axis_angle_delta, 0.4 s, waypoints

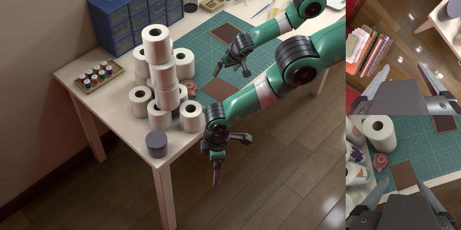R 305 -301 894, 16 -40 -90, -95 -31 -3, 80. L 421 200 975, 0 0 -100, 0 -100 0, 80. Base. Camera 532 770 1923, 0 -64 -77, -100 6 -5

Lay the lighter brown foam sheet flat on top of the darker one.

right position: 0.0 0.0 0.0; rotation: 0.87 -0.41 0.26 0.2
left position: 0.0 0.0 0.0; rotation: 0.92 0.38 -0.09 0.2
base: -5.1 -9.0 12.7
